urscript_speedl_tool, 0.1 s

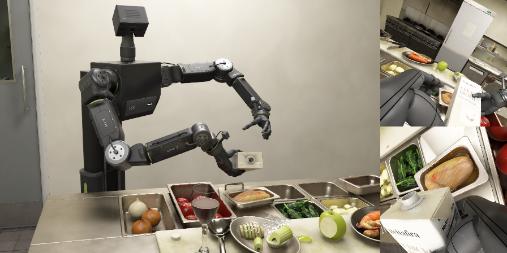R 196 438 1380, 80 16 58, 5 94 -34, 54, tips 12 6 104, 18 72 105, 4 73 106, -11 74 102, -23 66 91. L 270 363 1574, -69 37 -62, -67 0 74, 81, tips 12 11 103, 17 -89 104, 3 -90 105, -11 -90 102, -24 -88 86. Camera 572, 0 22 98, 100 -2 0

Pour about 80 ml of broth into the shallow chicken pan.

speedl(in_tool([0.000, 0.000, 0.000, 0.00, 0.00, 0.00]), a=5) # right
rq_move(132) # right
set_thumb([0.000, 0.000, 0.000]) # right
set_index([0.000, 0.000, 0.000]) # right
set_middle([0.000, 0.000, 0.000]) # right
set_ring([0.000, 0.000, 0.000]) # right
set_little([0.000, 0.000, 0.000]) # right
speedl(in_tool([0.000, 0.000, 0.000, 0.00, 0.00, 0.00]), a=5) # left
rq_move(0) # left
set_thumb([0.000, 0.000, 0.000]) # left
set_index([0.000, 0.000, 0.000]) # left
set_middle([0.000, 0.000, 0.000]) # left
set_ring([0.000, 0.000, 0.000]) # left
set_little([0.000, 0.000, 0.000]) # left
